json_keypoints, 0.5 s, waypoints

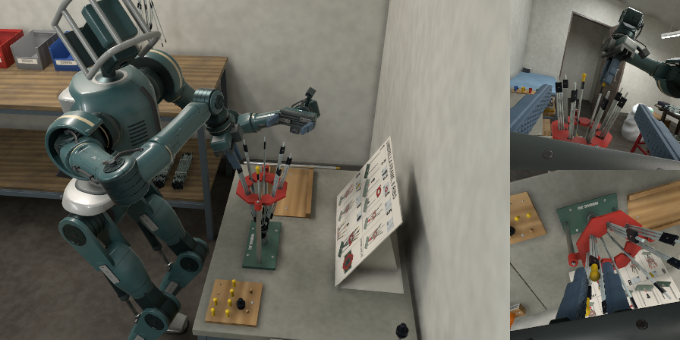R 424 -73 358, 23 23 -95, -19 96 19, 19. L 501 160 344, -14 -96 23, -99 15 1, 100. Base. Camera 828 -1162 1149, -25 78 -58, 95 30 -2
{"right": {"points": [395.6, -100.2, 471.8, 427.3, -91.7, 354.7, 419.8, -53.8, 362.0]}, "left": {"points": [517.9, 276.0, 316.9, 441.6, 169.3, 345.2, 560.2, 151.5, 343.8]}, "base": [0.0, 0.0, 0.000]}

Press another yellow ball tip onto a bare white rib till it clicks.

{"right": {"points": [402.6, -176.2, 476.7, 434.0, -176.4, 358.8, 425.6, -133.5, 364.7]}, "left": {"points": [517.9, 276.0, 316.4, 441.6, 169.4, 344.8, 560.2, 151.5, 343.3]}, "base": [-0.1, 0.0, 0.000]}
